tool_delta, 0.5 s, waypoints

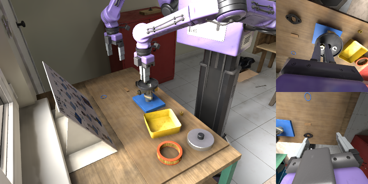R -146 414 1001, 0 100 0, -70 0 72, 94. L 6 459 816, 0 100 0, 57 0 -82, 14. Base. Camera 606, -3 55 83, 100 6 0

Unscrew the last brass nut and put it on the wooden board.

R500500500 L500500500500500353486 B500500500
